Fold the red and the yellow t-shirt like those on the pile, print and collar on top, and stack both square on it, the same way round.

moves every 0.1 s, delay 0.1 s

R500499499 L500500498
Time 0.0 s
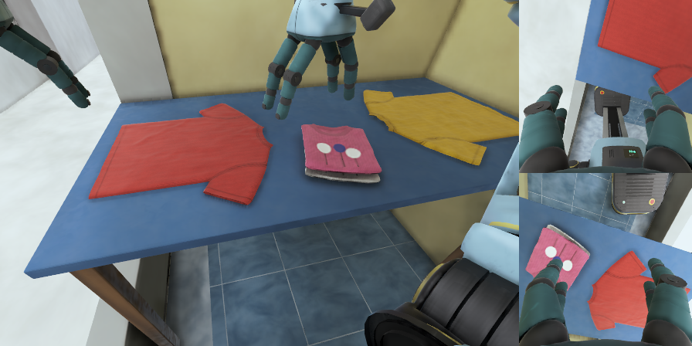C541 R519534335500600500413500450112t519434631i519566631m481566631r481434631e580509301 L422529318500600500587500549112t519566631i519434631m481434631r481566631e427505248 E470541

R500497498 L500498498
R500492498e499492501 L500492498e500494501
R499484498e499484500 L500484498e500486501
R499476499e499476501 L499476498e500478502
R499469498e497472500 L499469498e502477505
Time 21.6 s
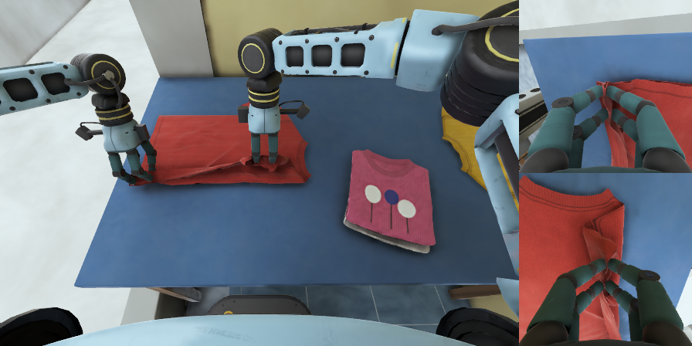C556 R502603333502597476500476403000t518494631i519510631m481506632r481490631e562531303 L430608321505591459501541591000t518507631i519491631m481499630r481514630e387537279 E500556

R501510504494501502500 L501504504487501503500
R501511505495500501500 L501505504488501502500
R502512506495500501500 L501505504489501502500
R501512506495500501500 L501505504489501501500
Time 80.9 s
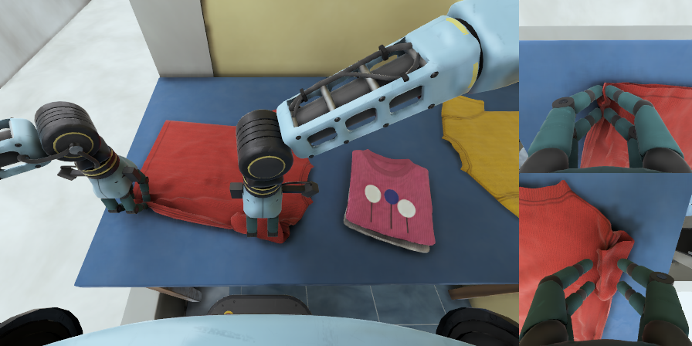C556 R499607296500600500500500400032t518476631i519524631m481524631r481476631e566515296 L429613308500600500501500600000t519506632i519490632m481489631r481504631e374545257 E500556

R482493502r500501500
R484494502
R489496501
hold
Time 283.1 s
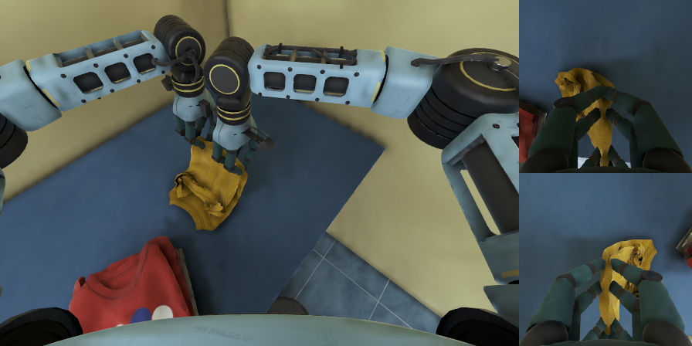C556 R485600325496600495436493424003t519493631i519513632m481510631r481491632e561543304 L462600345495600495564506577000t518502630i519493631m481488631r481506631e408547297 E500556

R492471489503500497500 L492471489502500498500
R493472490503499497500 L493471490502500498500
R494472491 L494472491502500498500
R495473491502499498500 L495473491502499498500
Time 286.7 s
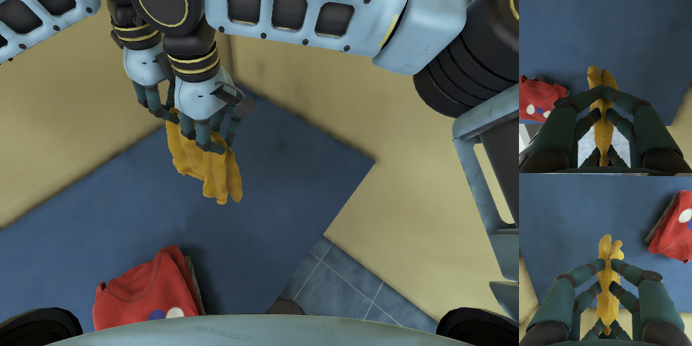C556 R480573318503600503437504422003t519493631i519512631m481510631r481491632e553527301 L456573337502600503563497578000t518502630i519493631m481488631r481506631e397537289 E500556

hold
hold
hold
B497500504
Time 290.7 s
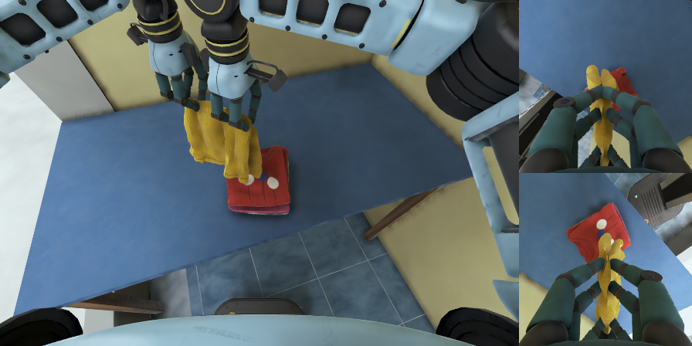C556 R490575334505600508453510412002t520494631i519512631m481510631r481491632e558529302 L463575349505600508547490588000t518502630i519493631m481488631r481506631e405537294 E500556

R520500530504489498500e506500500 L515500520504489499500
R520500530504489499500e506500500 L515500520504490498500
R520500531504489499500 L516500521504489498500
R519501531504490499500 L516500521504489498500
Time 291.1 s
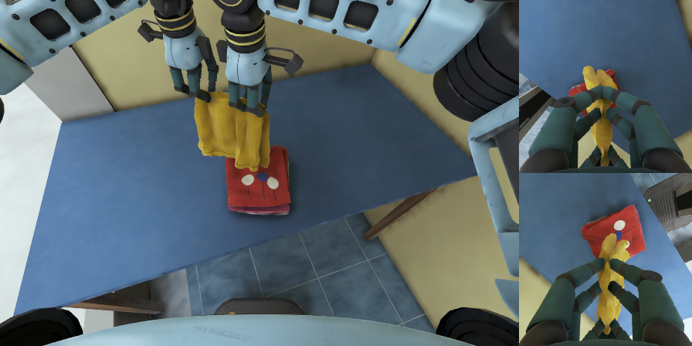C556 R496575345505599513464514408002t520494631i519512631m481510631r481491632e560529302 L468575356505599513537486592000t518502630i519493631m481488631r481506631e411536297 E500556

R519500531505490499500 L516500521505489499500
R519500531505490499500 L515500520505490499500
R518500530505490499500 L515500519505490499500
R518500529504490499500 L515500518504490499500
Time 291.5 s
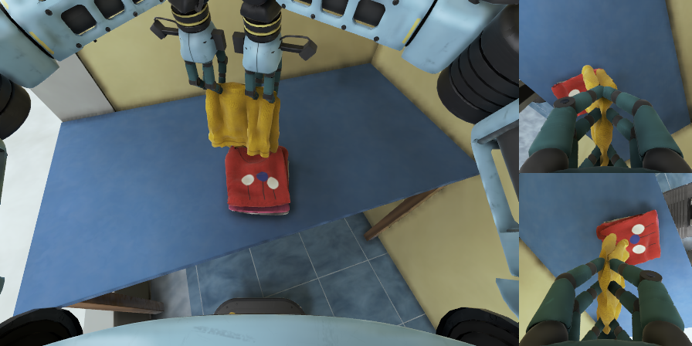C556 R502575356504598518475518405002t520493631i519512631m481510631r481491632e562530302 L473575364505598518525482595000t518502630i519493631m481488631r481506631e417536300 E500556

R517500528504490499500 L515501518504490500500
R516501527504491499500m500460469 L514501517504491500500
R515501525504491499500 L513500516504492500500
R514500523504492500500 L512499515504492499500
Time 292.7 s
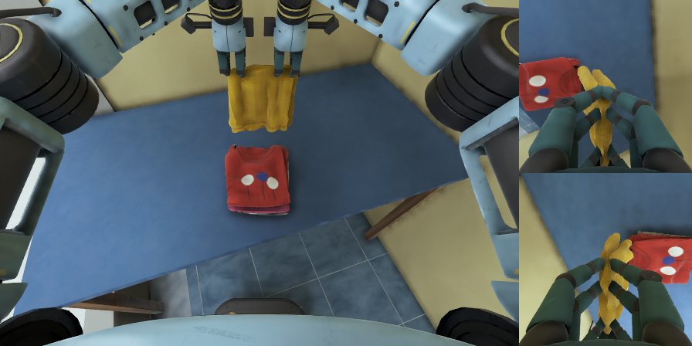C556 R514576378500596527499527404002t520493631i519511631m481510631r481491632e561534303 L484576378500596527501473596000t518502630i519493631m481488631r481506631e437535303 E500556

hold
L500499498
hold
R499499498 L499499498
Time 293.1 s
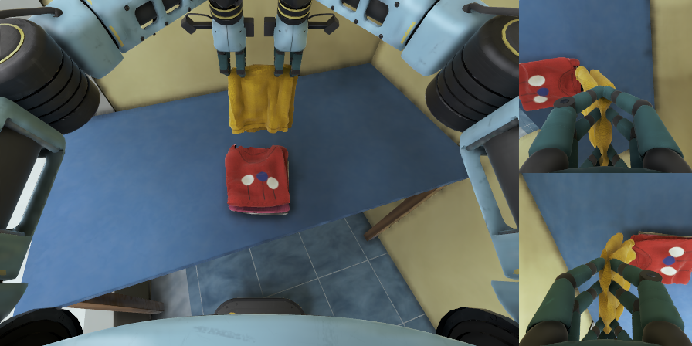C556 R514576378500596527499527404002t520493631i519511631m481510631r481491632e561534303 L484576378500596527501473596000t518502630i519493631m481488631r481506631e437535303 E500556

hold
hold
hold
hold
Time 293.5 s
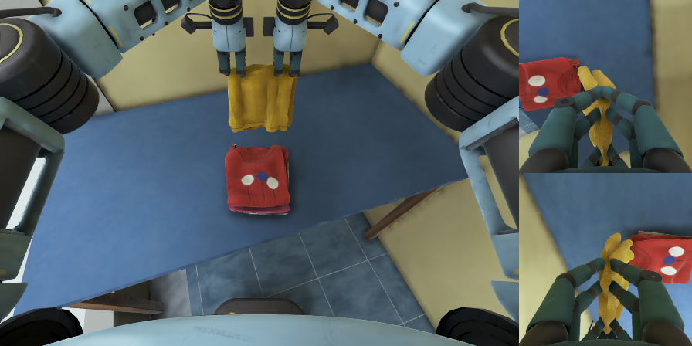C556 R514576378500596527499527404002t520493631i519511631m481510631r481491632e561534303 L484576378500596527501473596000t518502630i519493631m481488631r481506631e436535303 E500556

hold
hold
hold
hold
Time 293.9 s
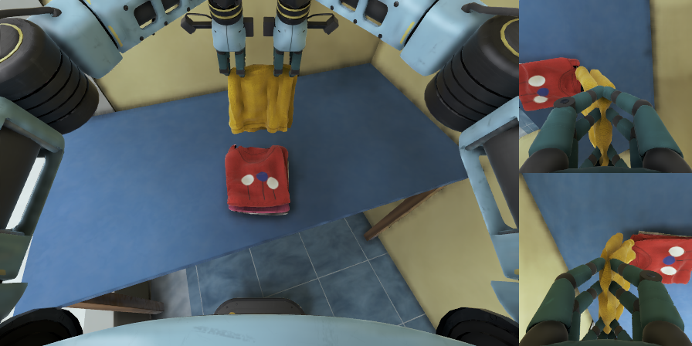C556 R514576378500596527499527404002t520493631i519511631m481510631r481491632e561534303 L483576378500596527501473596000t518502630i519493631m481488631r481506631e436535303 E500556

hold
hold
hold
hold
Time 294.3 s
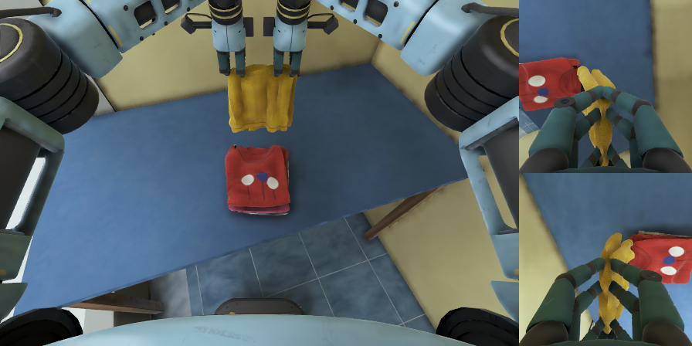C556 R514576378500596527499527404002t520493631i519511631m481510631r481491632e561534303 L483576378500596527501473596000t518502630i519493631m481488631r481506631e436535303 E500556

hold
hold
R500503498 L499503498
R499507498501500499500 L498506498
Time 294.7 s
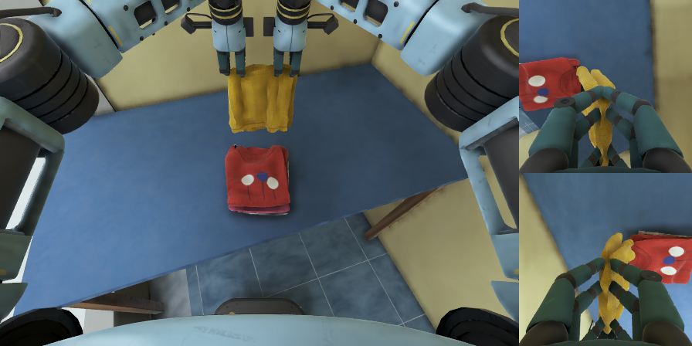C556 R514576378500596527499527404002t520493631i519511631m481510631r481491632e561534303 L483576378500596527501473596000t518502630i519493631m481488631r481506631e436535303 E500556

R498510498e497502501 L498510498501500500500
R497512498i500459470 L497512497
R497512497501500500500 L497513497
R497513497 L496513497501500499500
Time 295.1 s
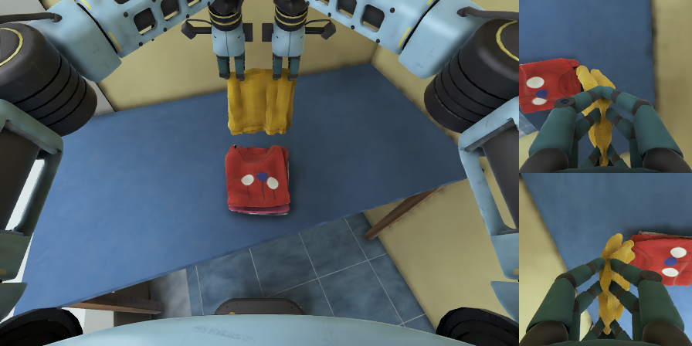C556 R513579378501596528499528404002t520493631i519511631m481510631r481491632e561535303 L483579378500596528501472596000t518502630i519493631m481488631r481506631e435537304 E500556

R497514497501500500500 L496513497
R497514497 L496514497
R496514497 L496514497
R497513496 L496513496
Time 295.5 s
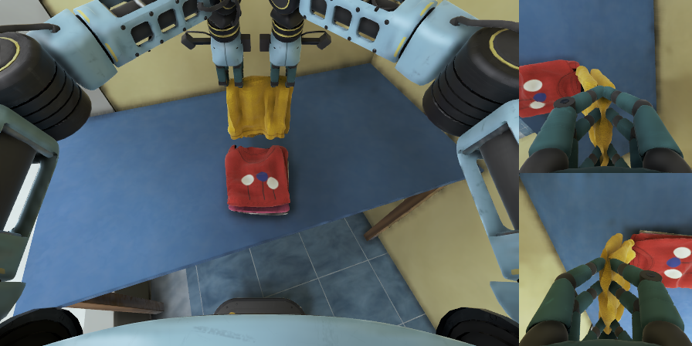C556 R512584378501596529499529404002t520493631i519511631m481510631r481491632e562537303 L482584378501596529501471596000t518502630i519493631m481488631r481506631e432539304 E500556

R497512493 L497512493
R499511489 L498511489
R500510483 L499510483
R501510479 L500510479
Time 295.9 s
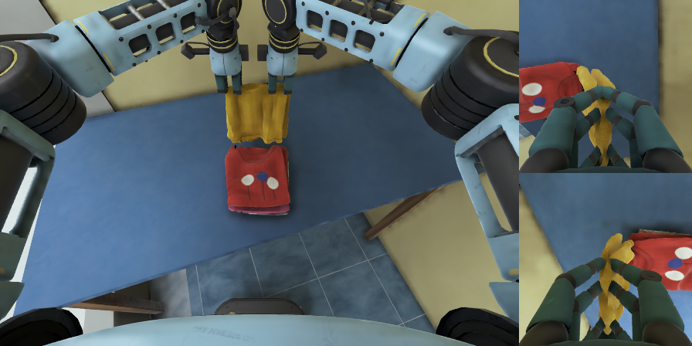C556 R511588376501596529499529404002t520493631i519511631m481510631r481491632e563538303 L481588376501596529501471596000t518502630i519493631m481488631r481506631e429541303 E500556

R501510476 L500510477
R501510476e516499497 L500510476
R500511475500500500500 L501511475500500500500
R500511474 L500511474
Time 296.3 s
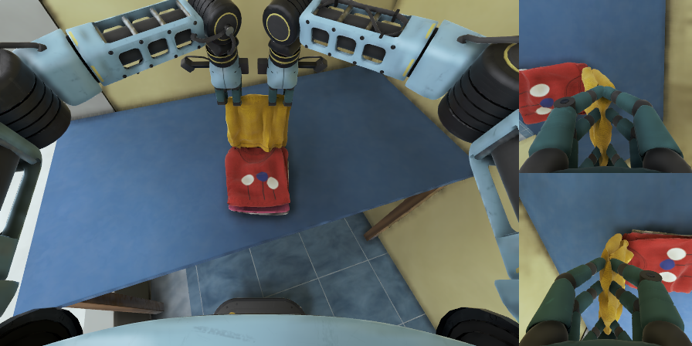C556 R511592369501596529499529404002t520493631i519511631m481510631r481491632e569539303 L481592370501596529501471596000t518502630i519493631m481488631r481506631e423542302 E500556

R500512473501500500500 L500512473501500500500
R500512473 L500512473
R501512474 L500512474501500500500
R500512475501499500500 L500512475
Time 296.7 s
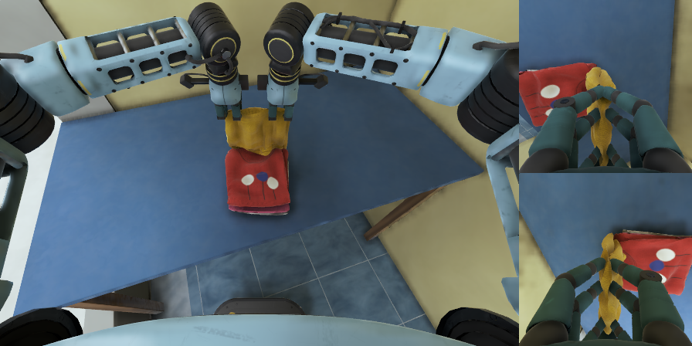C556 R511596361501595531499531405002t520493631i519511631m481510631r481491632e574539302 L481596361501595530501470595000t518502630i519493631m481488631r481506631e417543301 E500556

R500512476 L500512476501500500500
R500512477501499500500 L500512477501500500500
R500512479501500500500 L499512479
R500512480502500500500 L499512480501500500500e493501497
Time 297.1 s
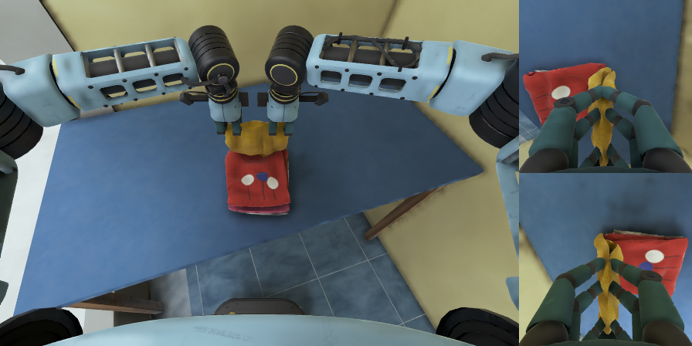C556 R511600354501595532499532405002t520493631i519511631m481510631r481491632e578540301 L481600354501595532501468595000t518502630i519493631m481488631r481506631e413545300 E500556

R500512481 L500512481502500500500
R500511482502500500500 L500511482
R500511483 L500511483502500500500
R500510485501500500500 L500510484
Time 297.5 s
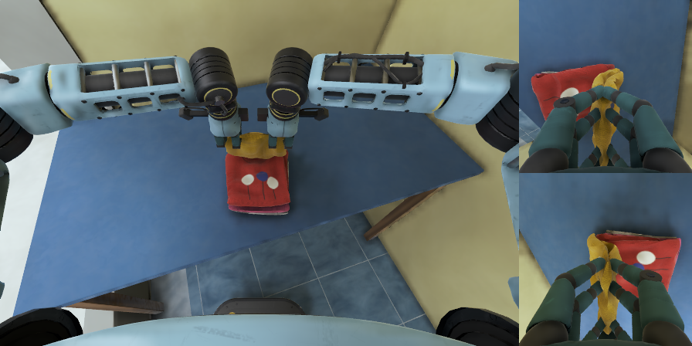C556 R511604348500594534499534406002t520493631i519511631m481510631r481491632e581541300 L481604348501594534501466594000t518502630i519493631m481488631r481506631e410545298 E500556

R501510486501500500500 L500510486501500500500
R500508488e503499499 L500508488501500500500
R500505491501499500500 L500505492
L500502495
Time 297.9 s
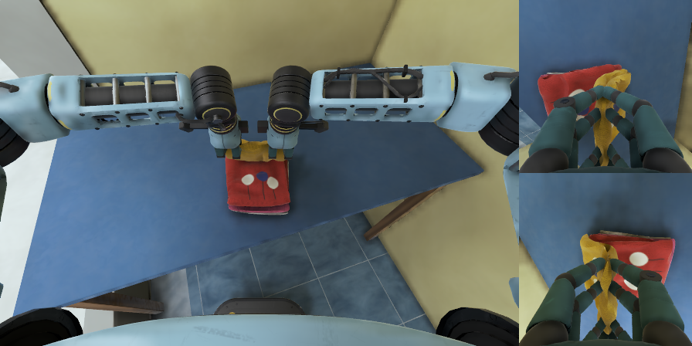C556 R511608343500594535499535406002t520493631i519511631m481510631r481491632e582542300 L481607343501594535501465594000t518502630i519493631m481488631r481506631e409546298 E500556

hold
hold
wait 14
R500500499501500500500
hold
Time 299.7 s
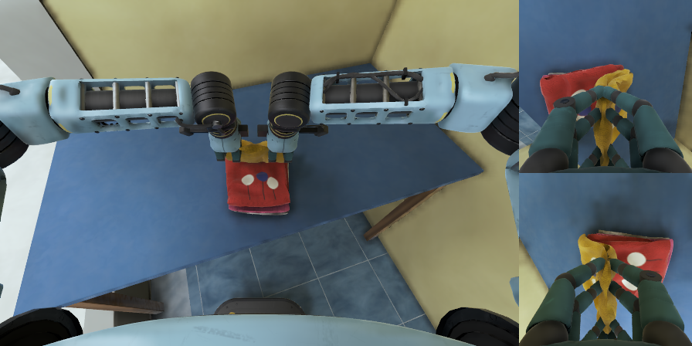C556 R511608342500594535499535406002t520493631i519511631m481510631r481491632e582542300 L481608342501594535501465593000t518502630i519493631m481488631r481506631e409547298 E500556

hold
hold
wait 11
R501502496 L500503496501500500500
R501506492502500500500 L500506492502500500500
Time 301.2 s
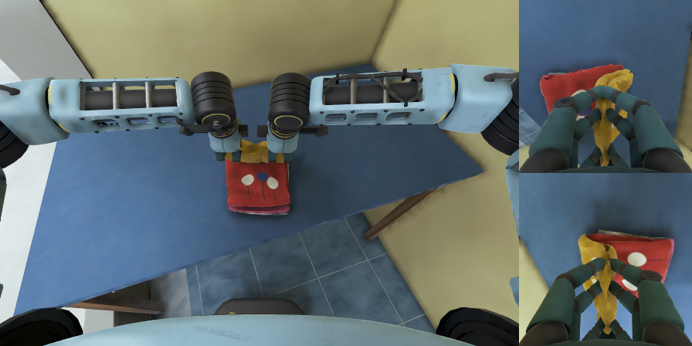C556 R511608342500593536499536407002t520493631i519511631m481510631r481491632e582542300 L481608342501594535501465593000t518502630i519493631m481488631r481506631e409547298 E500556

R500509488 L500510488503499500500
R500511486504500499500 L500511486504499500500
R500513485504500499500 L500513485504500500500
R500515484505500500500 L500514484505500500500
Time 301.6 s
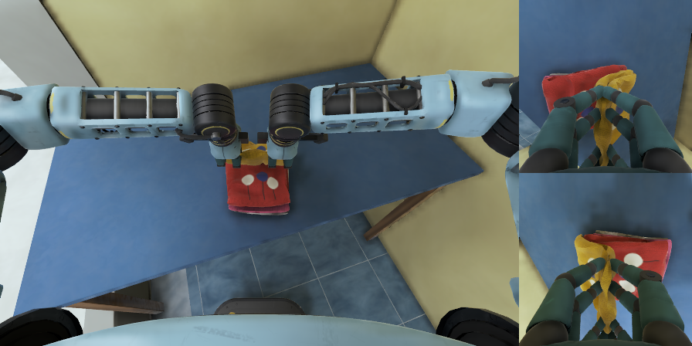C556 R511611339500593538499538407002t520493631i519511631m481510631r481491632e583543300 L480611340500592538501462592000t518502630i519493631m481488631r481506631e408548297 E500556

R500516483506500500500 L500516482506500500500
R500517481507500500500 L500517481507500500500
R500518480508500500500 L500519481508500500500
R500519481509500500500t498528481 L500519481509500500500
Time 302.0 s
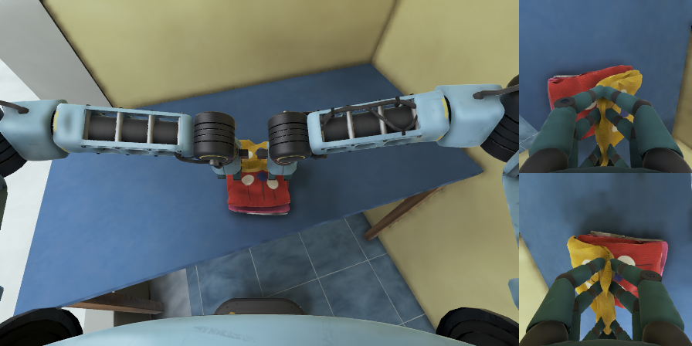C556 R511616334501590544499544410002t520493631i519511631m481510631r481491632e583545300 L481616335500590544501456590000t518502630i519493631m481488631r481506631e407551297 E500556

R500520481510500500500 L500520481510500500500
R500520481511500500500 L500519481511500500500
R500518482512500500500 L500519482511500500500
R500517483512500500500 L500517483511500500500
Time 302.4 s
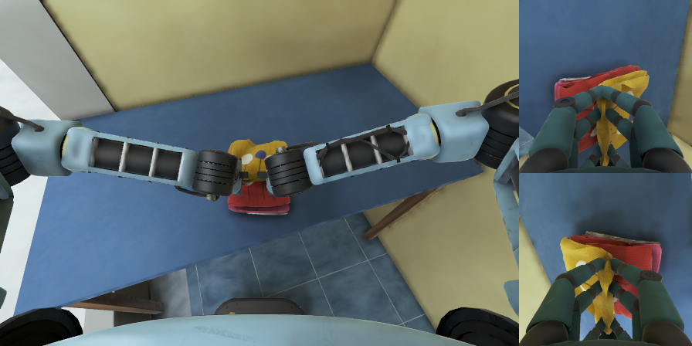C556 R511623329501584554499554416002t520493631i519511631m481510631r481491632e582549300 L480623329500584554501446584000t518502630i519493631m481488631r481506631e407555297 E500556

R500515485511499499500 L500515484511500500500
R500513486510499499500 L500512486510500500500e507510502
R500510488509500500500 L500510488509500500500
R500508490508500500500 L500508490508500500500
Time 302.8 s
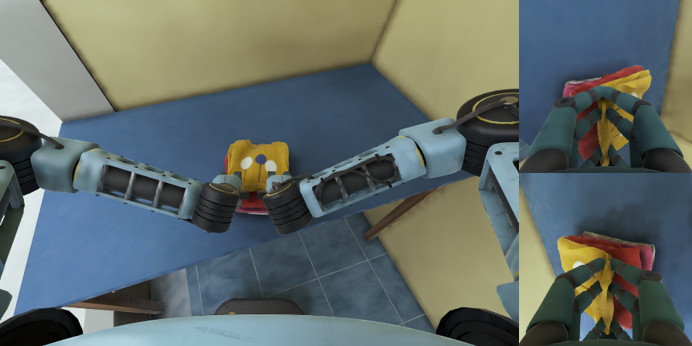C556 R511628324501577564499564423002t520493631i519511631m481509631r481491632e578554301 L480628324500577564501436577000t518502630i519493631m481489631r481507631e409560297 E500556

R500506492507500500500 L500506491507500500500
R500504493505500500500 L500504493505500500500
R500502495 L500502495
R500501497502500500500
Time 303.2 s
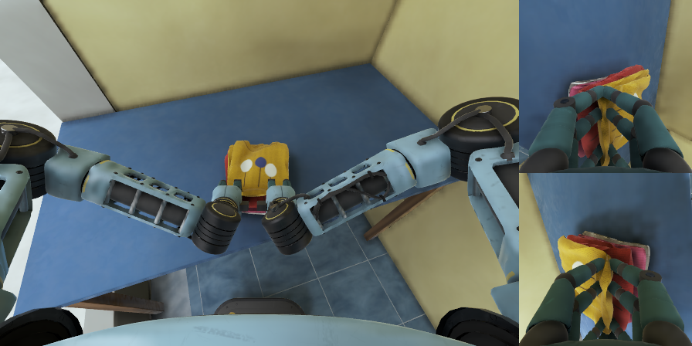C556 R511630322501572570499570428002t520493631i519511631m481509631r481491632e576557302 L480630322500572570501430571000t518502630i519493631m481489631r481507631e411563297 E500556

R500500498 L500500498501500500500
hold
hold
hold
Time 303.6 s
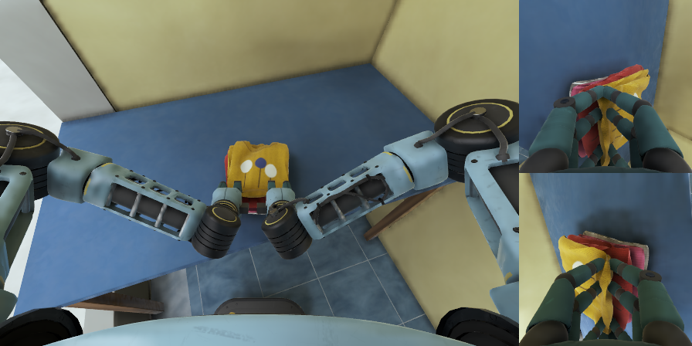C556 R511631321501570571499571430002t520493631i519511631m481509631r481491632e575558302 L480631321500570571501429570000t518502630i519493631m481489631r481507631e411563297 E500556

hold
hold
hold
L500500499
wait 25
R500499498 L500500498
R500499496501499500500 L500500496501500499500
R500500494 L500500494
R500500493 L500500493e503497502
R500500492502500500500 L500500492501500500500e506495504
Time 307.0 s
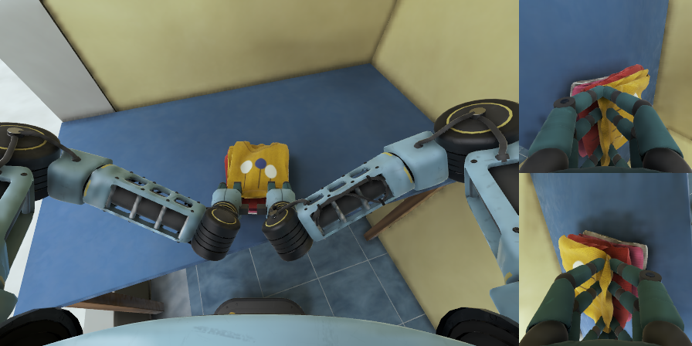C556 R510631320500570571499571430002t520493631i519511631m481509631r481491632e575558302 L480631321501570571501429570000t518502630i519493631m481489631r481507631e411564297 E500556

R500500492 L500500492502500500500e508491506
R500500492 L499500492e508492505
R500499493 L499499493e507493504
R500499493502500500500 L500499493501499500500e507495504
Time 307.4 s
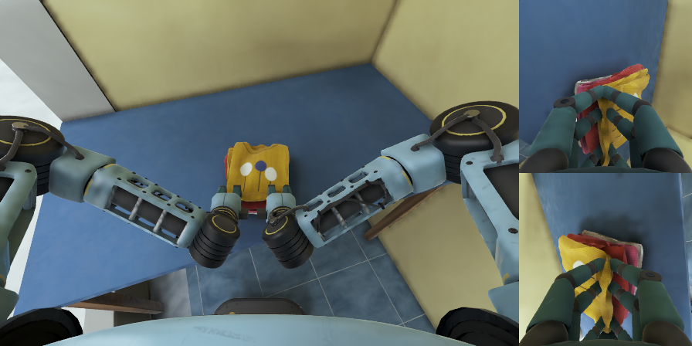C556 R510631318500569572499572431002t520493631i519511631m481509631r481491632e574559302 L480631318501569572501428569000t518502630i519493631m481489631r481507631e413561299 E500556

R500499494 L500499494e506496503
hold
hold
hold
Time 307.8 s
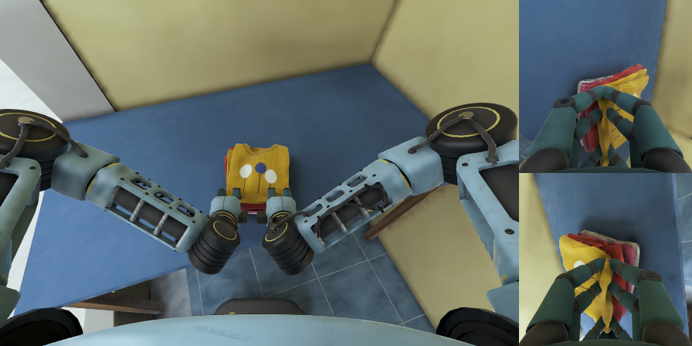C556 R510631316500568573499573432002t520493631i519511631m481509631r481491632e573560302 L480631317501568573500427568000t518502630i519493631m481489631r481507632e415560300 E500556

R500500499
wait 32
R500499499500500499500 L500499499501501500500
Rt499523485i500465476m500466476r500535474 L500499498t500480487i500534475m500535476r500466474
R500498498t499507494i500484491m500485491r500516489 Lt500497496i500515490m500517490r500485490
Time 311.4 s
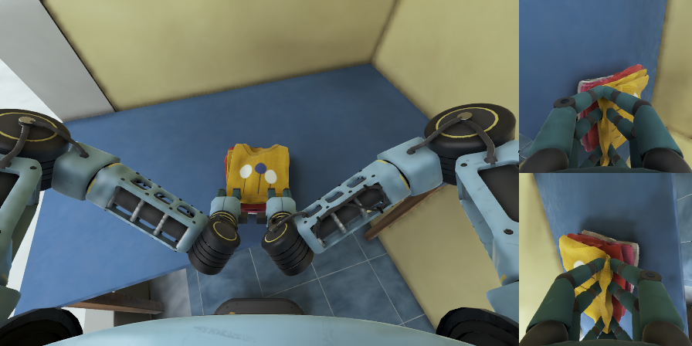C556 R510631316501568573499573432002t520493631i519511631m481509631r481491632e573560302 L480631317501568573500427568000t518502630i519493631m481489631r481507632e415560300 E500556

Rt499492499i500504499m500505499r500495498 L500498498t500514501i500493499m500496499r500507499
R500498497t499488500i500510500m500511500r500490499 L500498498t500517501i500487500m500491500r500513499
R500498497t499488501i500512501m500513501r500489500 L500498497m500489501r500514500
R500498497t500492501 L500498497
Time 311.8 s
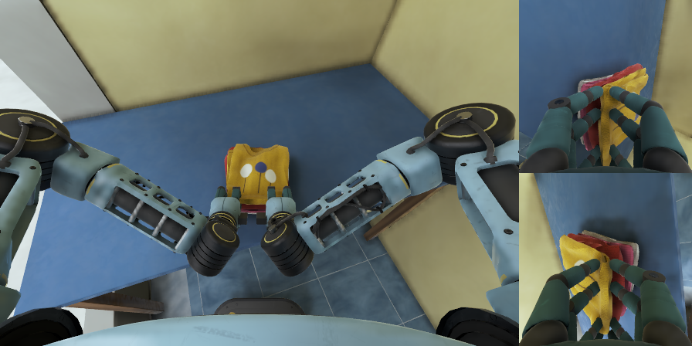C556 R510630316501568573500573432016t519483630i519515630m481515630r481484631e573560302 L480630316501568573501427568013t518516631i519486630m481484631r481515631e415560300 E500556

R500498497t500498501i500503501m500503501r500497501 L500498497m500497500r500504500
R500498497t500501500 L500498497r500500501
R500498496r500501500 L500498496m500501500r500498500
R500498496m500499500 L500498496
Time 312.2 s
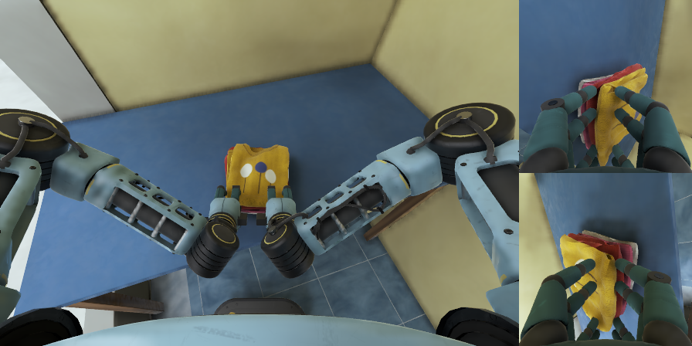C556 R510630315501568573500573432025t518479631i519521631m481521631r481479631e573560302 L480630316501568573501427568024t518520631i519480631m481479631r481521631e415560300 E500556

R500498495 L500498495r500499500
R500498493 L500499493
R500499491499500500500 L500499491499500501500
R500499489 L500499489
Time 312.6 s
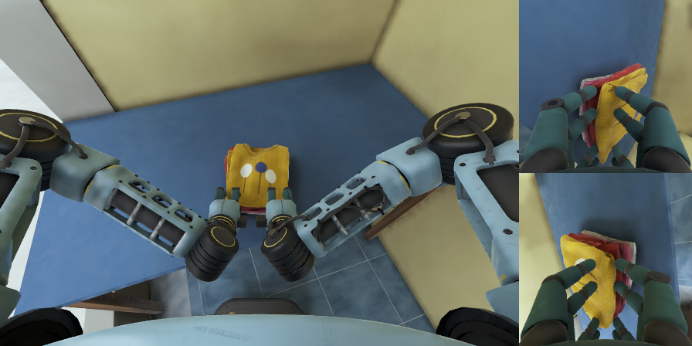C556 R510629314501568573500573432025t518480631i519520631m481520631r481480631e573560302 L480630314501568573501427568024t518520631i519480631m481480631r481520631e415560300 E500556

R500499488498500500500 L500498488498500500500
R500498487498500500500 L501498487498500500500
R500498487498500500500 L500498487498500500500
R500498489498500500500 L500498489498500500500
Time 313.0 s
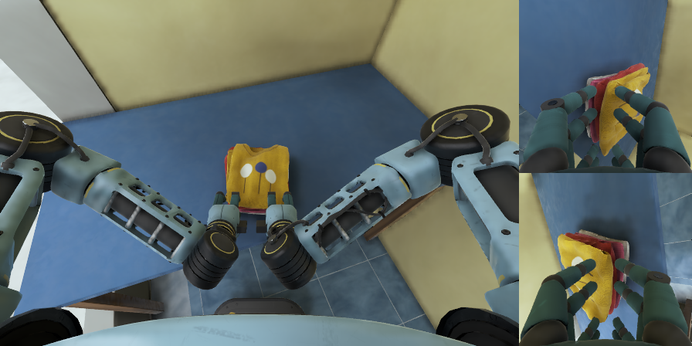C556 R510629310501570572500572430025t518480631i519520631m481520631r481480631e572561302 L480629310501569572501428569024t518520631i519480631m481480631r481520631e416561300 E500556

R500498491497500500500 L500498491497500500500
R501497494496500500500 L500497494496500500500
R501496497495500500500 L500496497495500500500
R501493499492500500500 L499493499492500500500
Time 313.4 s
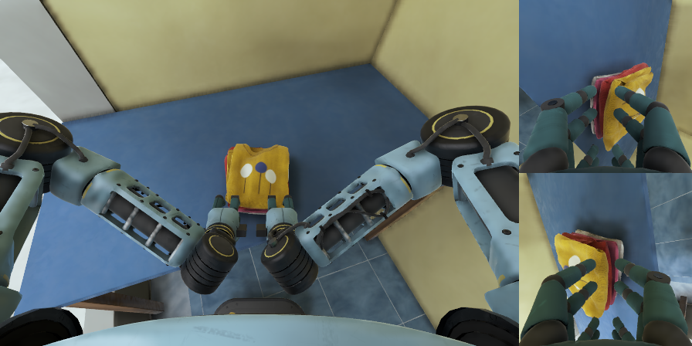C556 R510628307501572569500569428025t518480631i519520631m481520631r481480631e572561302 L480628308501572569501431572024t518520631i519480631m481480631r481520631e415561300 E500556

R502491500490500500500 L499490500490500500500
R503488501487500500500 L497488501487500500500e484481496
R504486501485500500500e520483496 L497486501485500500500
R504484502483500500500e523482495 L496484502483500500500
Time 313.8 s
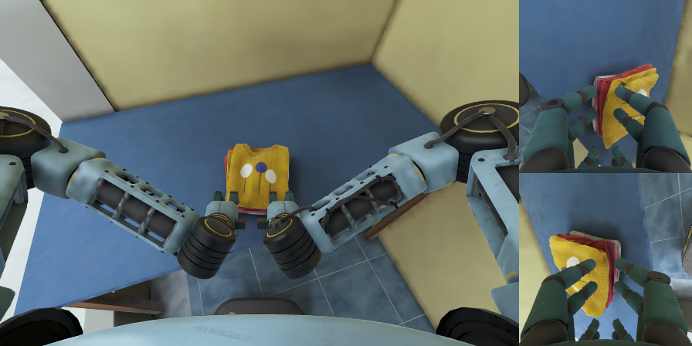C556 R511626308501580560500560420025t518480631i519520631m481520631r481480631e577558302 L479626308501580560501440580024t518520631i519480631m481480631r481520631e412558299 E500556

R505483502482500500500e523481494 L495483502482500500500
R505483502483500501500 L495483502483500500500
R506483501484500501500 L494483502484500500500
R507484501487500500500 L494484502487500500500
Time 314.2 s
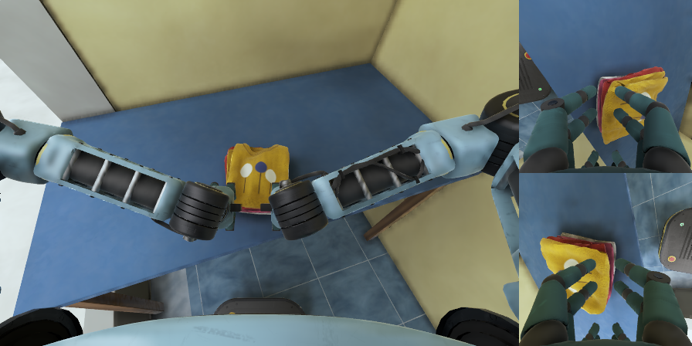C556 R513620308501590543500543410024t518480631i519520631m481520631r481480631e584552300 L478620308501590543501457590024t518520631i519480631m481480631r481520631e405551296 E500556

R508485502489500500500 L494485502489500500500
R508486503490500500500 L493486503490500500500
R510486504491500500500 L491486504491500500500
R512487505491500500500 L489486505491500500500
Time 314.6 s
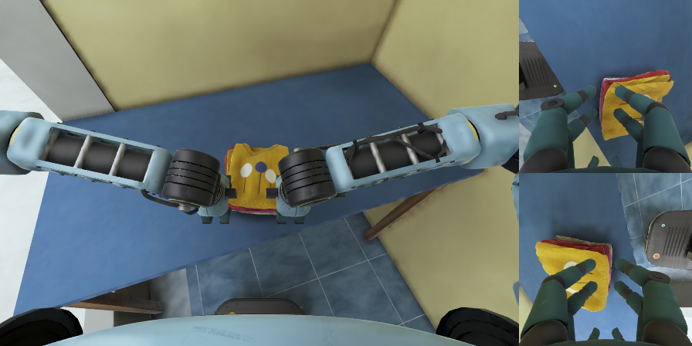C556 R515615309500595530500530405024t518480631i519520631m481520631r481480631e589549297 L475616309501595531501469595024t518520631i519480631m481480631r481520631e401547294 E500556

R514487506492500500500 L488487506491500500500
R516487507492500500500 L487487507492500500500
R517487508492500500500 L485487508492500500500
R519487510492500500500 L484487510493500500500
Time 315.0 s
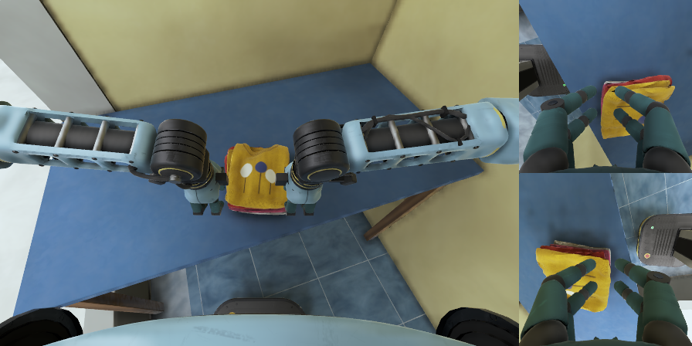C556 R520611311500598521500521402024t518480631i519520631m481520631r481480631e594546294 L471611311501598521501479598024t518520631i519480631m481480631r481520631e397545290 E500556

R521487511493501500500 L482488511493500500500
R523488511493500500500 L481488512493500501500
R525488512494500500500 L480487513494500501500
R526488513494500500500 L479487513494500501500
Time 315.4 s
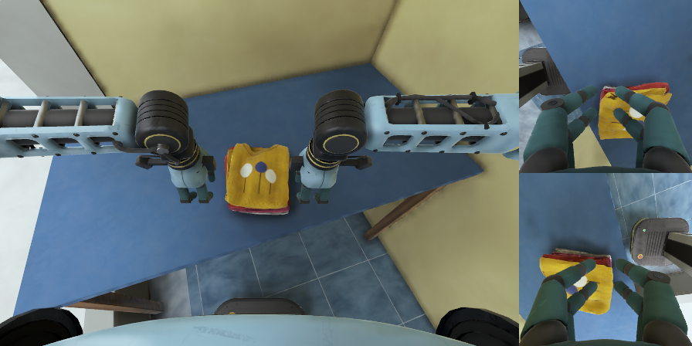C556 R527607314500599512499512401024t518480631i519520631m481520631r481480631e600545290 L465607315501599513502487599024t518520631i519480631m481480631r481520631e392544287 E500556

R527487514495500500500 L478487514495499500500
R528487515496500500500 L476488515496500500500
R529487515496500499500 L475488516496500500500
R531488516497500499500 L474488516497500500500
